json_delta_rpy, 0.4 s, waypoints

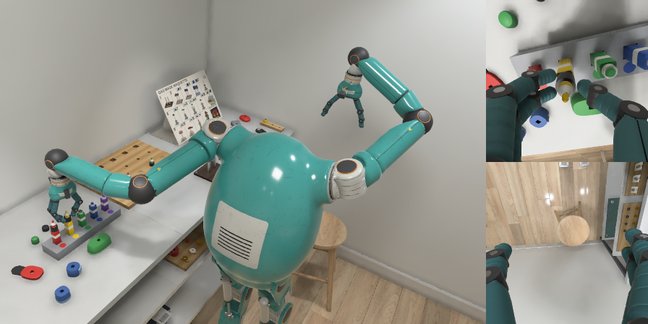R 361 -89 1233, 0 0 -100, 0 100 0, 126, tips 0 -75 146, 12 74 147, -12 74 147. L -390 590 899, 0 0 -100, 97 -24 0, 23, tips 0 20 145, 12 -20 146, -12 -20 146. Base. Camera -1047 -434 1896, 74 39 -55, 52 -85 9

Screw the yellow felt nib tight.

{"right": {"position": {"x": 0.0, "y": 0.0, "z": 0.1}}, "left": {"position": {"x": -0.1, "y": 1.0, "z": 2.8}, "rotation": {"roll": -0.6, "pitch": -0.2, "yaw": 49.1}, "grip": 0.21, "thumb": {"thumb_x": 0.0, "thumb_y": 1.4, "thumb_z": 0.0}, "index": {"index_x": 0.0, "index_y": -0.8, "index_z": 0.0}, "middle": {"middle_x": 0.0, "middle_y": -0.8, "middle_z": 0.0}}, "base": {"forward": 0.1, "left": 0.0, "turn_left": 0.0}}
